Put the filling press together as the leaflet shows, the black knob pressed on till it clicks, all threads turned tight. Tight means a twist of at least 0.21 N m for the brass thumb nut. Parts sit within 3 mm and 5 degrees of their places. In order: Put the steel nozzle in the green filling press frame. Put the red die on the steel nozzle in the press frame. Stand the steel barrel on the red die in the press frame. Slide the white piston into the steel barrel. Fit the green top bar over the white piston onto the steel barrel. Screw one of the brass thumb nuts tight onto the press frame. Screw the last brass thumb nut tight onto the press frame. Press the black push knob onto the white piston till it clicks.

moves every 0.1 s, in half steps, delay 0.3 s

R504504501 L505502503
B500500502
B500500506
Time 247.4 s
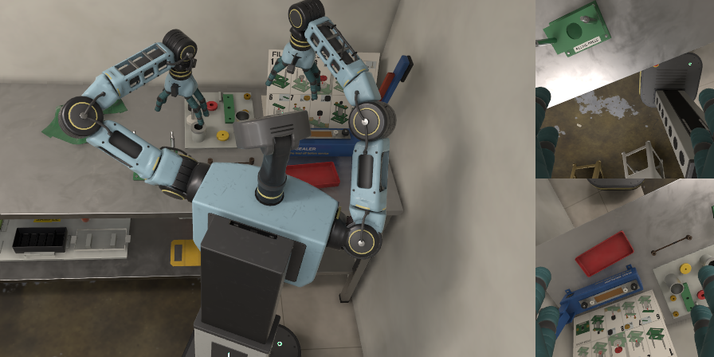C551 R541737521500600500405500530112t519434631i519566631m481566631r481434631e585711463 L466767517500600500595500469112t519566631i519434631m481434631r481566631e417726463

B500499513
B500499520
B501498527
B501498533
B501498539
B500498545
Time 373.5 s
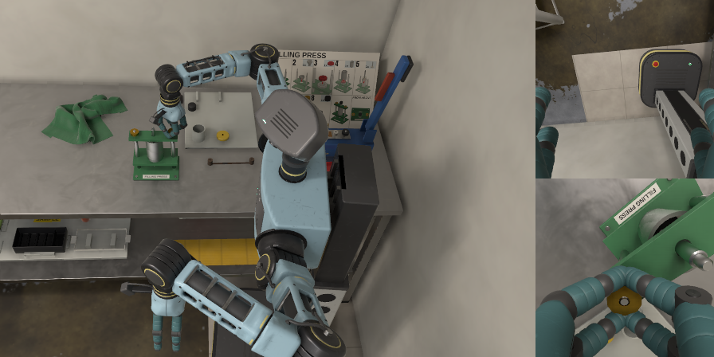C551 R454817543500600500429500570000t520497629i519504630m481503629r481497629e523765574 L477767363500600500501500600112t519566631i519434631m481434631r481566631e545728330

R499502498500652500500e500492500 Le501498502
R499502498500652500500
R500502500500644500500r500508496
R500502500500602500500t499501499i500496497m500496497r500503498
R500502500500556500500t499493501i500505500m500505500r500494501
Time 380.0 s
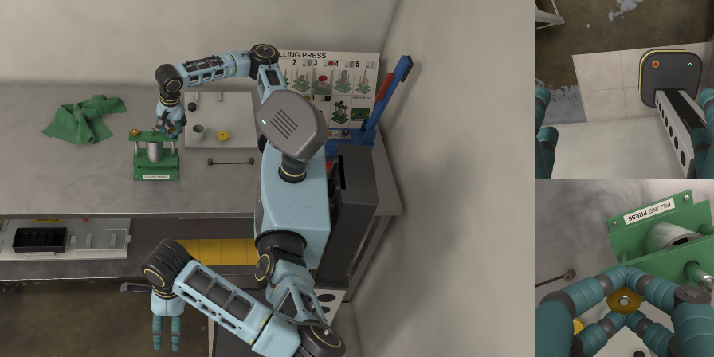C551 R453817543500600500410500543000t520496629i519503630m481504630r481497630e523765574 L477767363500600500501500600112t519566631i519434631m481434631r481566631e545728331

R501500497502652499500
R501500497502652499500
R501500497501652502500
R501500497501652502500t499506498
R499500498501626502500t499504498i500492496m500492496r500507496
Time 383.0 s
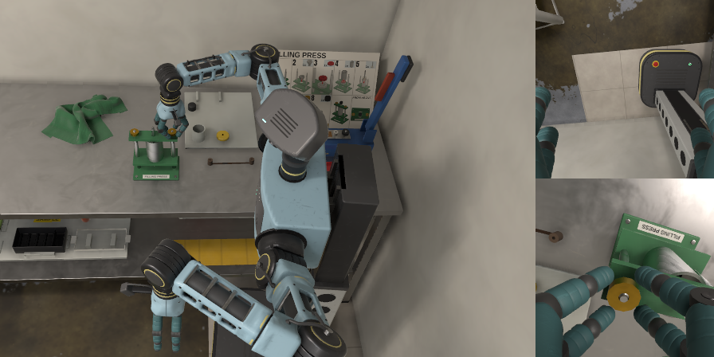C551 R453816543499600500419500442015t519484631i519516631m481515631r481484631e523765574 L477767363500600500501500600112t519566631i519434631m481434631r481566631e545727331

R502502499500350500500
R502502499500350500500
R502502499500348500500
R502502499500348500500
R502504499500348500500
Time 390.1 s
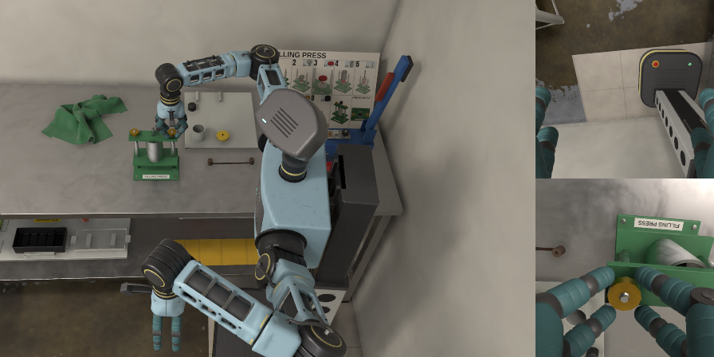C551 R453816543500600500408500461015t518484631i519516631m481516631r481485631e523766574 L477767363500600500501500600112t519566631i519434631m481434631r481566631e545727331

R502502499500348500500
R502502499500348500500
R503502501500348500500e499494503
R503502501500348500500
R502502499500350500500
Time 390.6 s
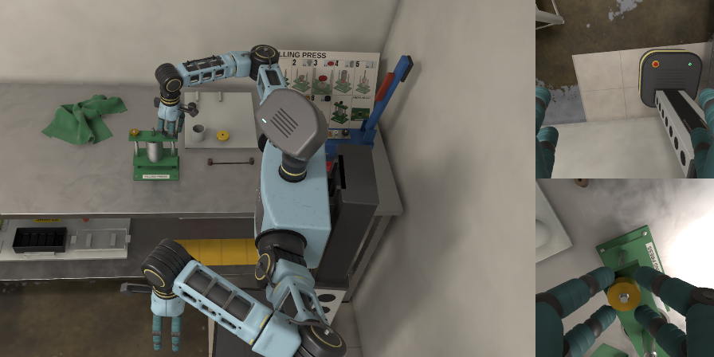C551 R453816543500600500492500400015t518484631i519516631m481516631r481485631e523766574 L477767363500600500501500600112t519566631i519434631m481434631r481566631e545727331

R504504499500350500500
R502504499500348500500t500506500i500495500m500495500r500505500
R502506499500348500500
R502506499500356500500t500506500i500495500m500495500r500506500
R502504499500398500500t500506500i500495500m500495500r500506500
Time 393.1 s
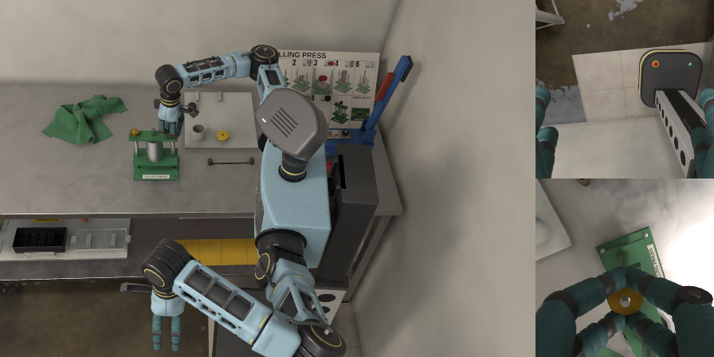C551 R454817543500600500454500411000t519498630i519504630m481504630r481497630e523766574 L477767363500600500501500600112t519566631i519434631m481434631r481566631e545727330

R502500499500652500500
R502500499500652500500
R502500499500652500500
R502500499500652500500
R502500499500652500500
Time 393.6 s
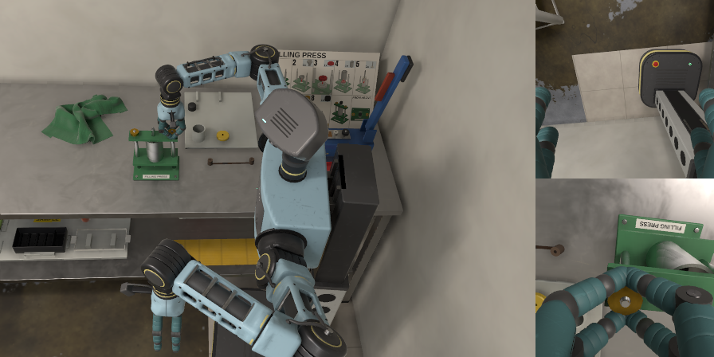C551 R454817543500600500400500501000t519498630i519504630m481504630r481497630e523766574 L477767363500600500501500600112t519566631i519434631m481434631r481566631e545727331

R502500499500650500500
R502500499501650502500
R502500499502652499500
R502500499502652499500t499507497
R502500499500652500500
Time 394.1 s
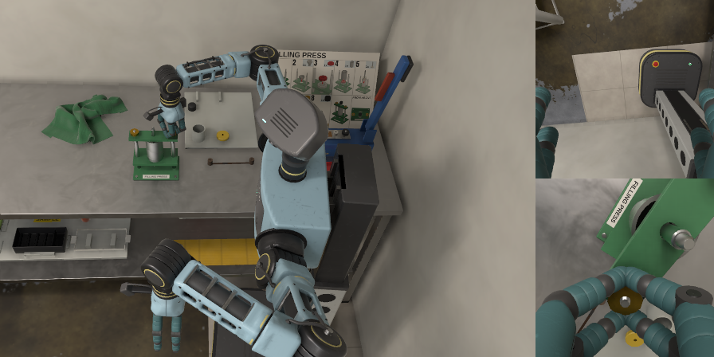C551 R454817543500600500454500589000t519498630i519504630m481504630r481497630e523766574 L477767363500600500501500600112t519566631i519434631m481434631r481566631e545727331

R502500499501652502500
R502500499500626500500t499505498i500492496m500492496r500508496
R502500499500578500500t499498500i500499499m500500499r500500499
Rt499490501i500508501m500508501r500491501
R502500499500510500500t499487501i500511501m500511501r500488501
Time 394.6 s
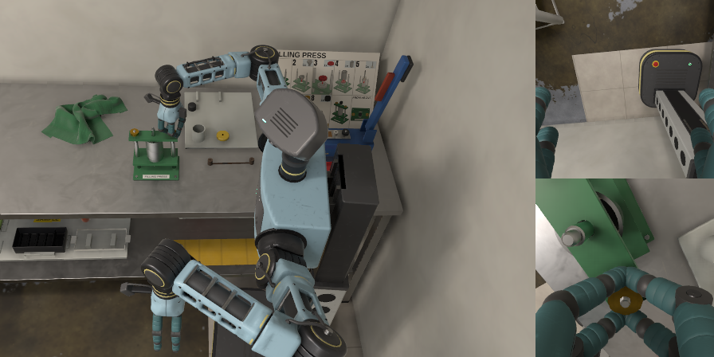C551 R453817543500600500557500582000t519498630i519504630m481504630r481497630e523766574 L477767363500600500501500600112t519566631i519434631m481434631r481566631e545727331

Rt500487501i500512501m500511501r500487501
Ri500509501
Rt500498500i500503500m500503500r500497500
Rt500501500m500500501
R503500501500474500500i500499500m500499500r500501500
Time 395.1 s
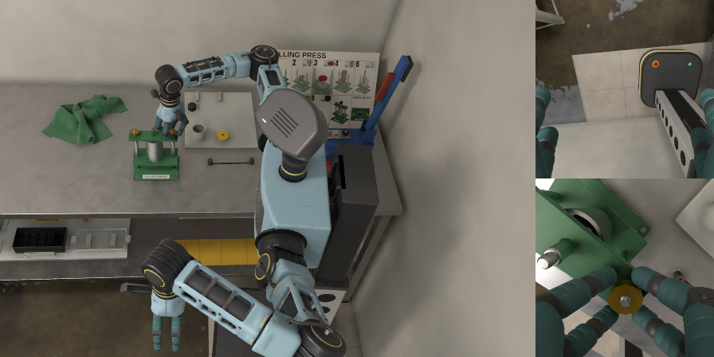C551 R453817543500600500568500573016t519483631i519516631m481516631r481484631e523766574 L477767363500600500501500600112t519566631i519434631m481434631r481566631e545727331

R504498501500428500500
R504498499500384500500e499494503
R502498499500360500500
R502498499500350500500
R502498499500348500500
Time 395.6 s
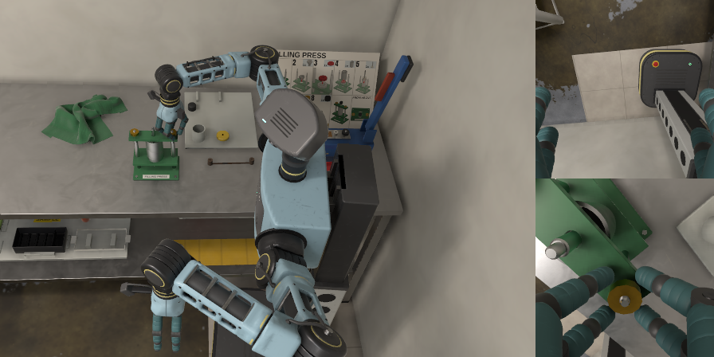C551 R454817543500600500542500591015t519484631i519516631m481516631r481484631e523766574 L477767363500600500501500600112t519566631i519434631m481434631r481566631e545727331

R502498499500348500500
R502498499500350500500
R502500499500350500500
R502500499498348501500
R502500499498348501500
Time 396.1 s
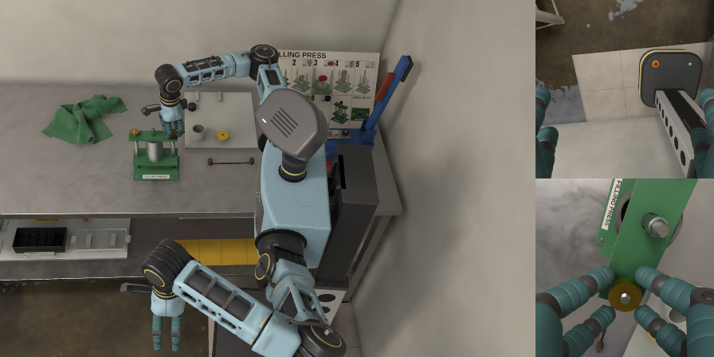C551 R454816543500600501439500579015t519484631i519516631m481516631r481484631e523766574 L477767363500600500501500600112t519566631i519434631m481434631r481566631e545727331

R503500501500348500500
R503502501500350500500
R502502499500350500500
R502502499500348500500
R502502499500348500500
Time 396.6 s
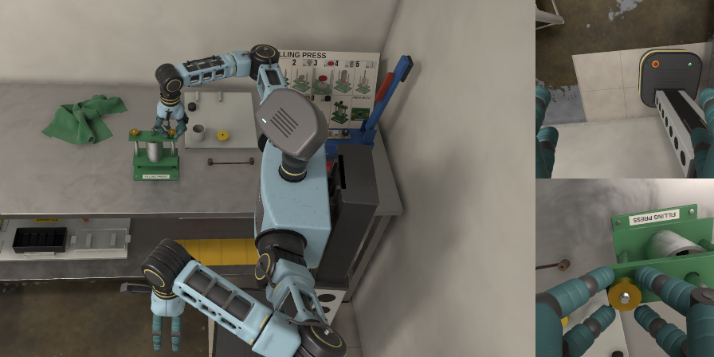C551 R454816543500600500402500482015t519484631i519516631m481516631r481484631e523766574 L477767363500600500501500600112t519566631i519434631m481434631r481566631e545727331

R502500499500348500500
R502500499500350500500
R502502499500348500500
R502502499500348500500
R502504499500348500500
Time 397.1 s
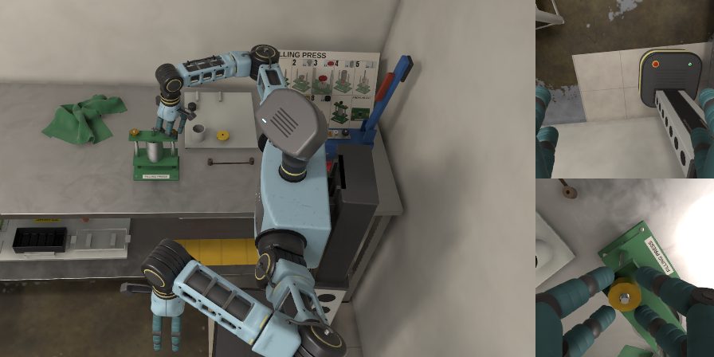C551 R454816543500600500471500404015t519484631i519516631m481516631r481484631e523766574 L477767363500600500501500600112t519566631i519434631m481434631r481566631e545727331

R502504499500350500500e498494501 Le501498502
R502504499500350500500
R503504501500350500500
R502504499500348500500t500505500i500495500m500496500r500505500
R502504499500348500500
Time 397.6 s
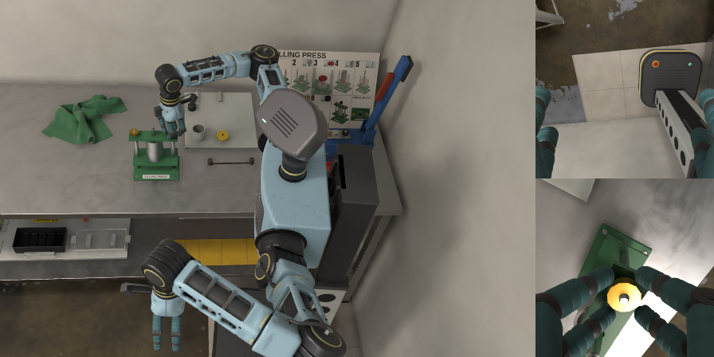C551 R453817543500600500572500430015t519484631i519516631m481516631r481484631e523765574 L477767363500600500501500600112t519566631i519434631m481434631r481566631e545727331

R502504499500374500500t500505500i500495500m500496500r500505500
R502504499501422502500t500505500i500495500m500496500r500505500
Rt500505500i500495500m500496500r500505500
Rt500505500i500495500m500496500r500505500
R502500499500498500500t500504500i500497500m500495500r500505500
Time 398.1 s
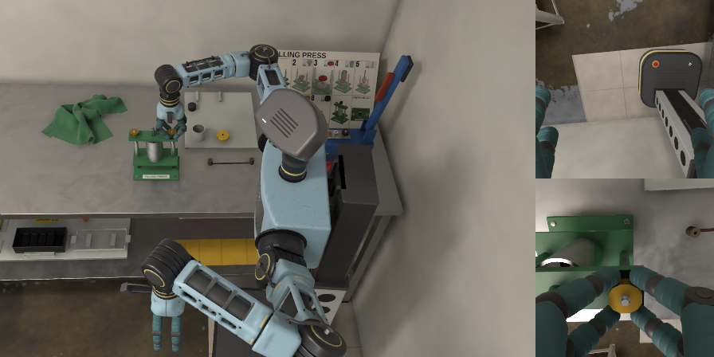C551 R453817543501600500598499519004t519490631i519511631m481512631r481489631e523766574 L477767363500600500501500600112t519566631i519434631m481434631r481566631e545727331

Ri500501500m500495500r500501500
Rt500502499i500497499m500498499r500502499
R504502499500508500500t500505497i500491496m500494496r500507496
R504502501500544500500t500508496i500486494m500490494r500512494
R504502501500588500500t500509496i500485493m500488494r500513494
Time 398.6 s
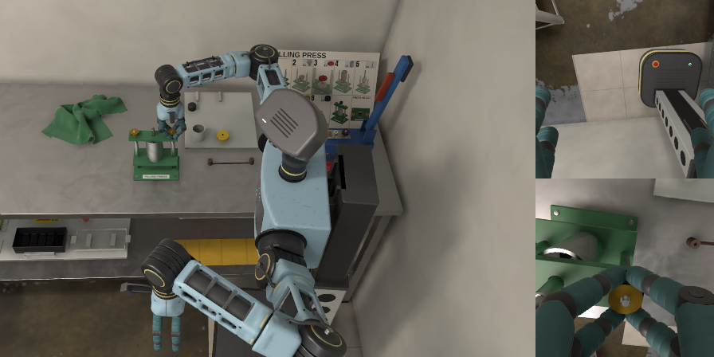C551 R453817543500600500597500523000t519494631i519509632m481508631r481493631e523766574 L477767363500600500501500600112t519566631i519434631m481434631r481566631e545727331

R502500499500620500500
R502500499500634500500
R502500499500638500500r500510495
R502500499500640500500
R502500499500640500500
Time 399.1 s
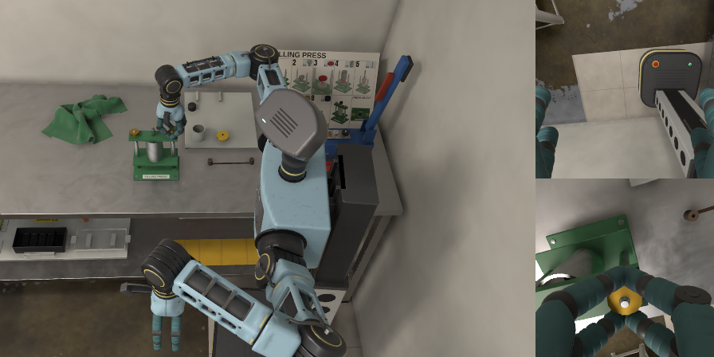C551 R454817543500600500594500465000t519497630i519504630m481505629r481497630e523766574 L477767363500600500501500600112t519566631i519434631m481434631r481566631e545727331

R502500499500640500500
R502500499501640502500
R502500499500640500500
R502500499500640500500
R502500499500638500500
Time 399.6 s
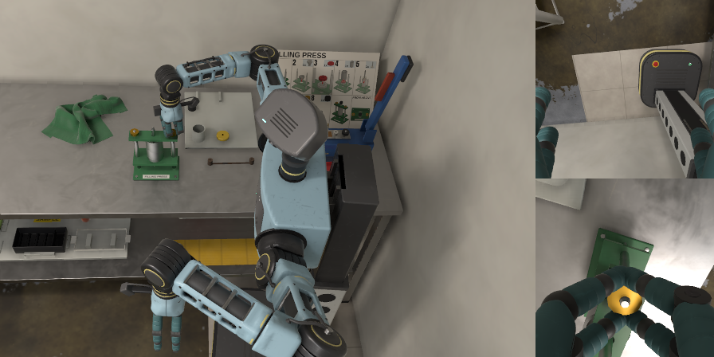C551 R454818543500600500520500402000t519497630i519503630m481505629r481497630e523766574 L477767363500600500501500600112t519566631i519434631m481434631r481566631e545727331

R502500499500638500500
R502500499500638500500
R502500499500640500500
R502500499500640500500
R502500499501640502500
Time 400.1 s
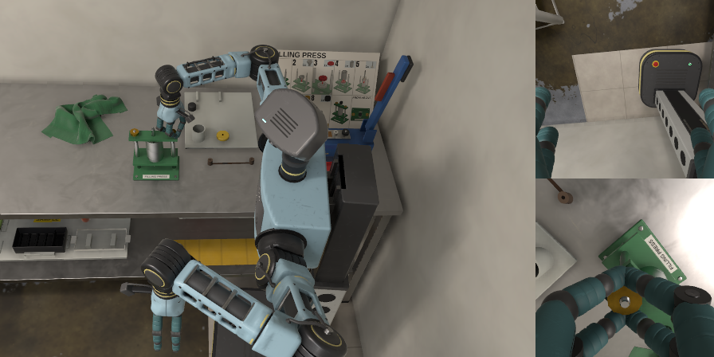C551 R454818543500600500428500430000t520497630i519504630m481505629r481497630e523766574 L477767363500600500501500600112t519566631i519434631m481434631r481566631e545727331

R502500499501632502500
R502500499500594500500
R502500499500552500500
Rt499506497i500492496m500492497r500508496
Rt499505498i500493497m500494498r500506497
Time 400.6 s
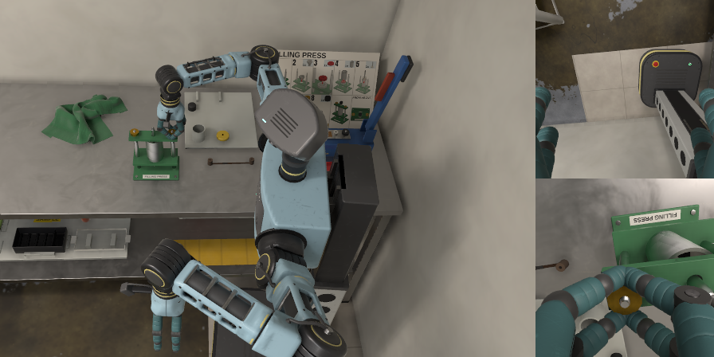C551 R454818543500600500401500517000t520497630i519503630m481505629r481497630e523766574 L477767363500600500501500600112t519566631i519434631m481434631r481566631e545727331

hold
Rt499506497i500492496m500492496r500508496
Rt499503498i500495497m500495497r500505497
R502496499t499494500i500505500m500505500r500494500
R503494501500504500500t499483501i500517501m500516501r500483501
R504494505500510500500t499480501i500521501m500519501r500480501
R507498508500520500500t500483500i500520501m500517501r500480501
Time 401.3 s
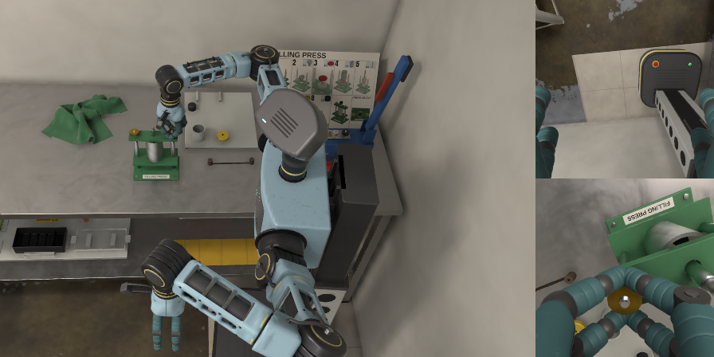C551 R454818543500600500403500525000t519495630i519504630m481506630r481496630e523766574 L477767363500600500501500600112t519566631i519434631m481434631r481566631e545727331

R510502512500530500500t500492500i500511500m500509500r500490500
R510506514500538500500t500498500i500504500m500503500r500496500
R512506513500542500500
R512506511500540500500i500499500
R511504507500532500500
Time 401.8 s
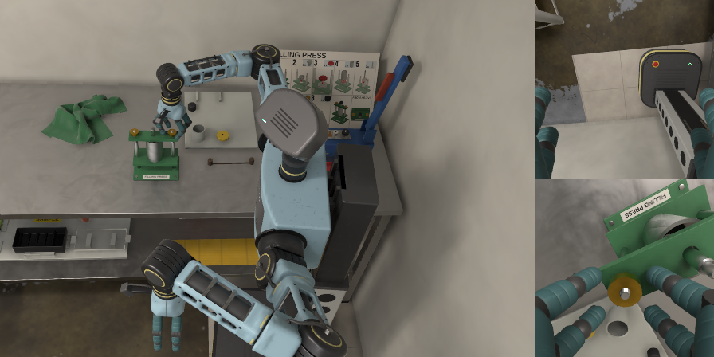C551 R454817544500600500408500540035t518475631i519526631m481525631r481475631e525765575 L477767363500600500501500600112t519566631i519434631m481434631r481566631e545727331

R510502505500522500500t500505500i500495500m500496500r500505500
hold
Rt500505500i500495500m500496500
R502502499t500505500i500495500m500496500r500505500
Rt500505500i500495500m500496500r500505500
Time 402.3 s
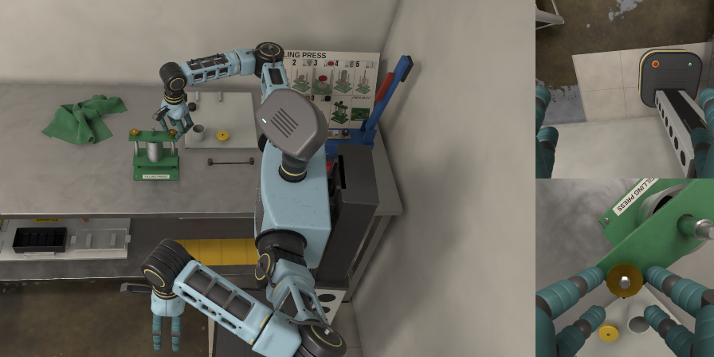C551 R456817546500600500419500559026t518479631i519522631m481522631r481478631e527763575 L477767363500600500501500600112t519566631i519434631m481434631r481566631e545727331

Rt501500500i500501500m500496500
Rm500496500r500505500
Rt500499499m500496500r500505500
Rm500496500
Rm500496500r500505500
Rm500496500r500505500
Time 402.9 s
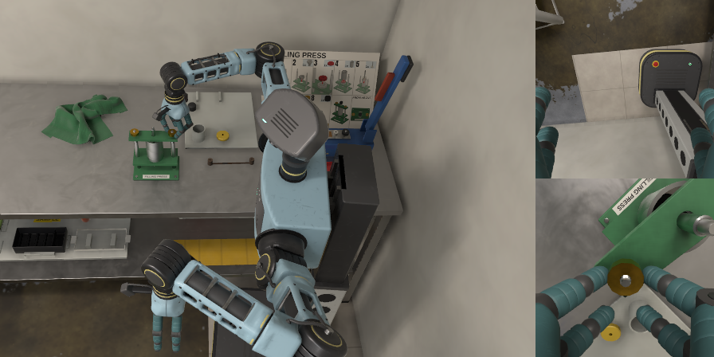C551 R456817546500600500419500559025t519480631i519521631m481517631r481485631e527763575 L477767363500600500501500600112t519566631i519434631m481434631r481566631e545727331

Rm500496500
Rm500501500r500505500
Rr500505500
Ri500499500m500499500r500501500
Rt500510496i500483494m500484493r500514492
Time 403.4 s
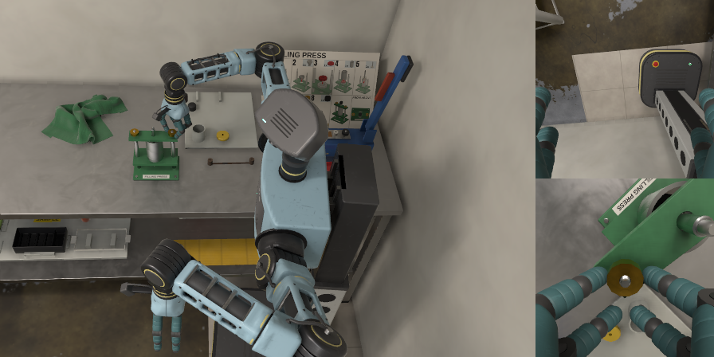C551 R456817546500600500419500559025t519480631i519521631m481511631r481491631e527763575 L477767363500600500501500600112t519566631i519434631m481434631r481566631e545727331

Rt500520491i500469485m500470483r500526482
Rt500526487i500462477m500465475r500532474
R504500499500512500500t500524488i500464478m500467476r500531476
R505500496500534500500
R508500493500560500500
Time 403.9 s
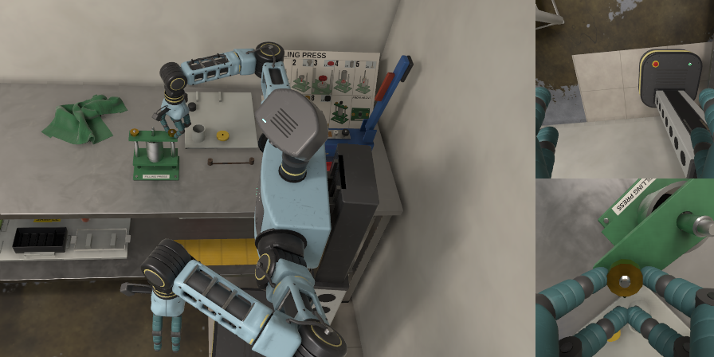C551 R456818546500600500419500559020t518482630i519518630m481507629r481497629e527763575 L477767363500600500501500600112t519566631i519434631m481434631r481566631e545727331

R510500491500580500500
R509500487500594500500
R508500485500602500500
R506500486500604500500
R504500484500604500500
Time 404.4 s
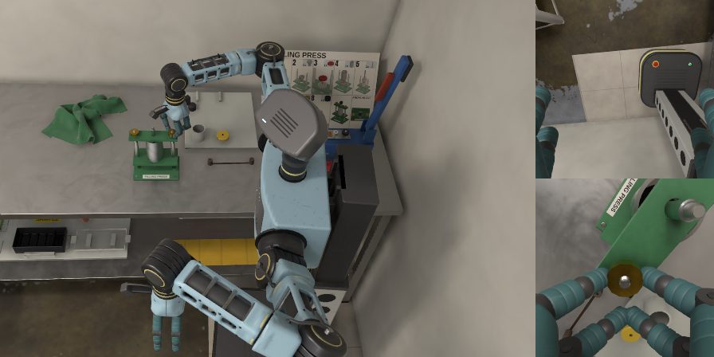C551 R457818545500600500450500586019t518482629i519518630m481507629r481497629e528763575 L477767363500600500501500600112t519566631i519434631m481434631r481566631e545727331

R502500485500598500500
R500500487500588500500
R501500489500566500500
R502500493500540500500
hold
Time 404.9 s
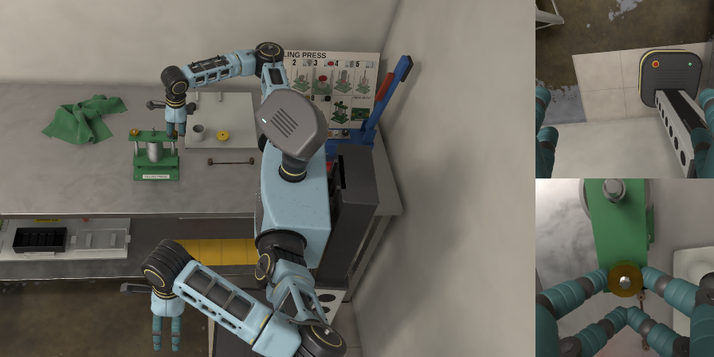C551 R458818542500600500512500599019t517482629i519518630m481507629r481497629e526764575 L477767363500600500501500600112t519566631i519434631m481434631r481566631e545727331

hold
hold
hold
Rt501513496i499480492m500482491r500517490
Rt499500500i500499500m500501500r500501500
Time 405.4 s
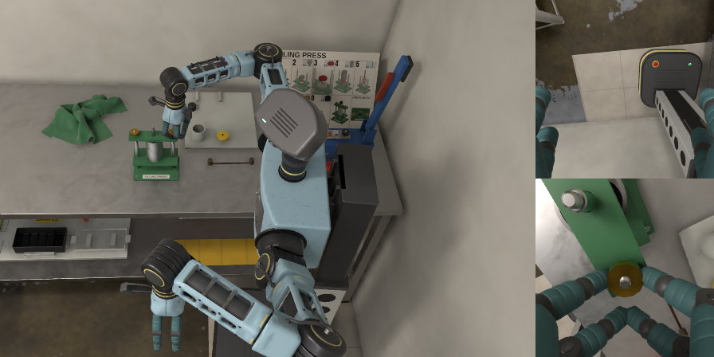C551 R458818541501600500534500594021t517482630i519519630m481507629r481497629e526764575 L477767363500600500501500600112t519566631i519434631m481434631r481566631e545727331

Rt500498500i500502500m500502500r500498500
Rt500496500i500504500m500504500r500496500
Rt501493500i500506499m500512500r500487500
Rt502491501i500507500m500513501r500483501
Rt502496501i500504500m500512501r500484501
Rt501501501i500499501r500490501
R503500501r500495501
hold
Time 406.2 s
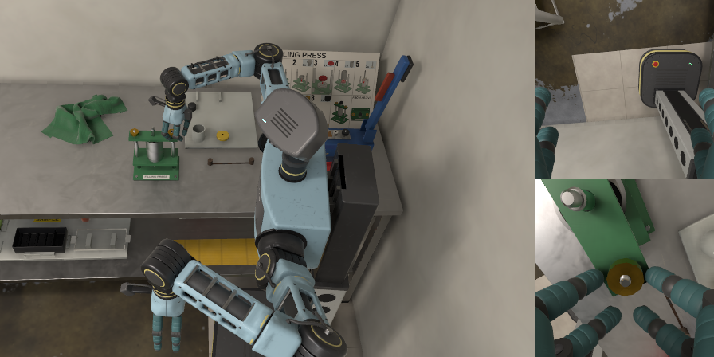C551 R458818541501600500535500594037t518473630i519526630m481519630r481483630e526764575 L477767363500600500501500600112t519566631i519434631m481434631r481566631e545727331

R502496499i500499500r500498500
R502496499r500499500
R502490499
R502484499
R501470504
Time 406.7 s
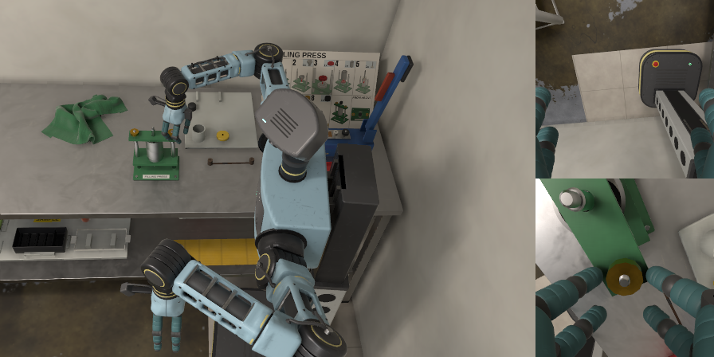C551 R458817541501600500535500594033t518475631i519525631m481524631r481476631e526764575 L477767363500600500501500600112t519566631i519434631m481434631r481566631e545727331

R501454510m500501500
R504450528t500503499i500495499m500496499r500504499
R505458551t500511497i500483495m500484495r500516495
R507480577t500504499i500493499m500494499r500507499
R509510604t500512497i500482494m500483495r500518494
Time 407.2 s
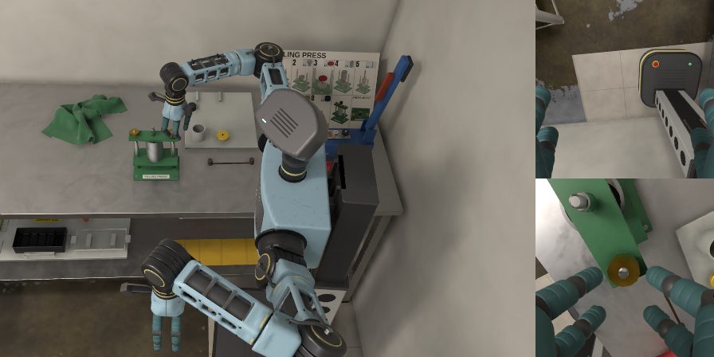C551 R458811542500600500535500594032t518476631i519524631m481524631r481476631e527763575 L477767363500600500501500600112t519566631i519434631m481434631r481566631e545727331

R511540622t500496502i500507503m500507503r500493503
R510564633i500509503
R511582637
R510594639i500506501
R512598641r500498500
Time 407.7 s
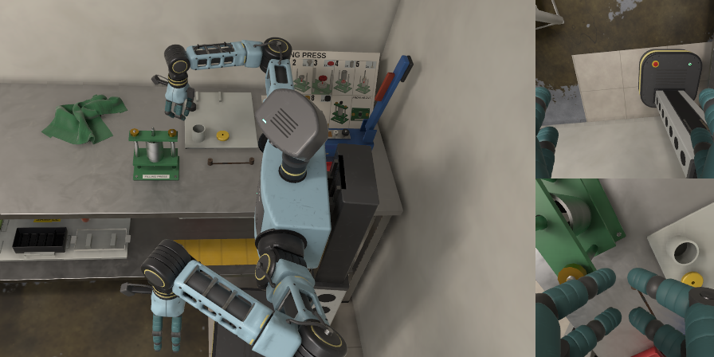C551 R459811561501600499535500594013t518484630i519512629m481513629r481487629e534757575 L477767363500600500501500600112t519566631i519434631m481434631r481566631e545727331

R511602639
R511602639
R511604639
R511598631
R510588614
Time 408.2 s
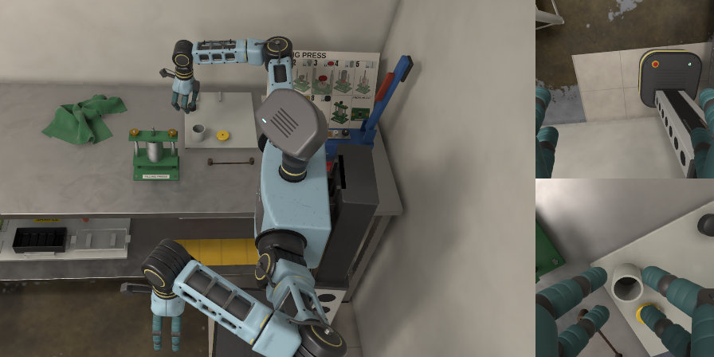C551 R460830590501600499535501594026t518479631i519521631m481521631r481479631e532760576 L477767363500600500501500600112t519566631i519434631m481434631r481566631e545727331

R509570589
R507550563
R503532537
R501516516
hold
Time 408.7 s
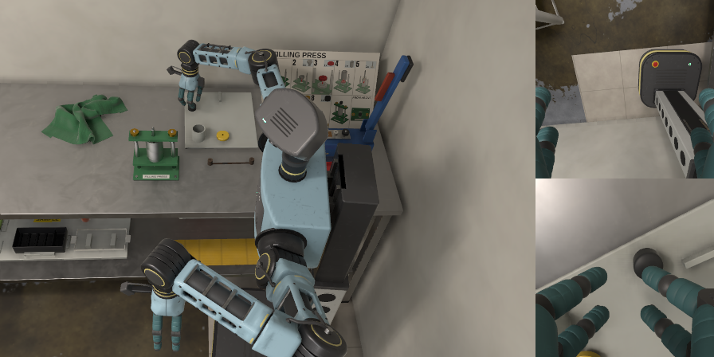C551 R462848615501600499535501594026t518479631i519521631m481521631r481479631e521773573 L477767363500600500501500600112t519566631i519434631m481434631r481566631e545727331

hold
hold
hold
hold
hold
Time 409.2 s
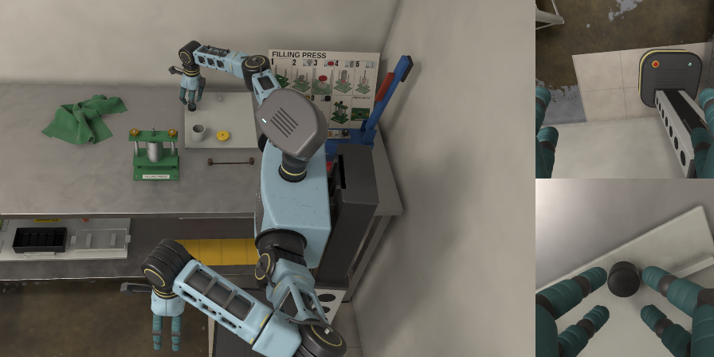C551 R462851618501600500535500594026t518479631i519521631m481521631r481479631e519775572 L477767363500600500501500600112t519566631i519434631m481434631r481566631e545727331

R499500498
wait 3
R501506497
R503514497
R503528497501500502500
R504536499t500501500i500499500m500499500r500501500
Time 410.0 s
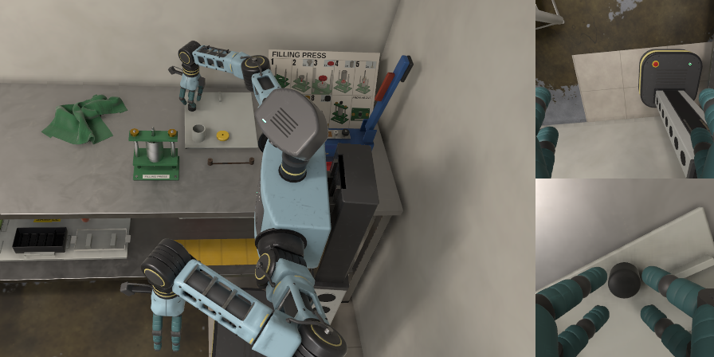C551 R462851618501600500535500594026t518479631i519521631m481521631r481479631e519775572 L477767363500600500501500600112t519566631i519434631m481434631r481566631e545727331

R502534499t500504499i500494498m500493498r500506498e488508495
R502526499t500501500i500499500m500499500r500501500
R499516498t500503499i500495499m500495499r500505499
Rt500499501i500501501m500501501r500498501
Rt500500501r500499501
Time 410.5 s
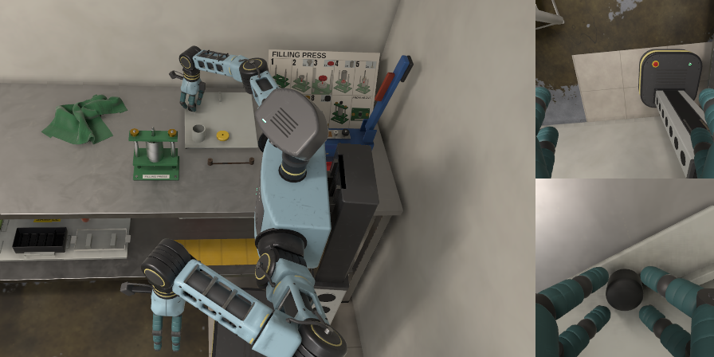C551 R462857618500600500535500594021t518481631i519518630m481518630r481482630e517777571 L477767363500600500501500600112t519566631i519434631m481434631r481566631e545727331

Rt500504501i500497501m500496501r500503501
Rt500506500i500496500m500495500
Rt500506500i500495500m500495500r500505500
Rt500506500i500495500m500494500r500505500
Rt500501500i500495500m500499500r500505500
